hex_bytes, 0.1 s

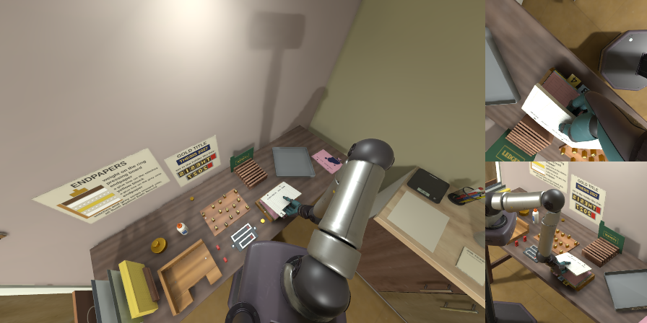R 241 854 393, -58 26 77, 22 96 -16, 2, tips 15 40 125, 22 57 125, 4 57 125, -12 55 122, -27 55 109. Base. Camera 975, 0 79 61, 100 0 0

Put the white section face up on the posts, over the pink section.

7FE80F802800800800FFF800800800800800800800800800800800800800800800800800800
